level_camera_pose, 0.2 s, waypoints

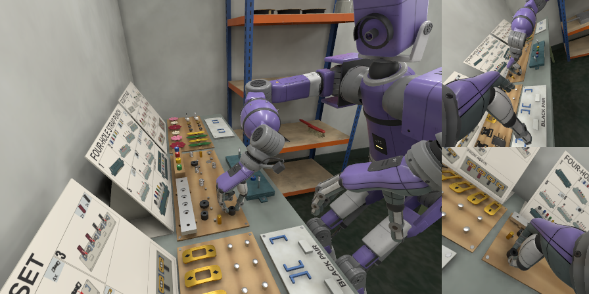R 18 453 506, 0 100 0, -97 0 -23, 7, tips 15 31 124, 15 62 125, 7 44 71, -10 40 63. L 227 292 295, 0 100 1, 75 1 -66, 96, tips 15 12 123, 21 -106 124, 4 -106 125, -13 -107 122. Base. Camera 478, -1 45 89, 100 3 0
R504613376500600500403500477007t500500500i500500500m500500500r500500500 L557573324500600501575501434096t500500500i500500500m500500500r500500500 B500500500

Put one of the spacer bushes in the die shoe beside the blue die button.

R505606377500600500403500476000t501511497i502489497m500500498r500500498
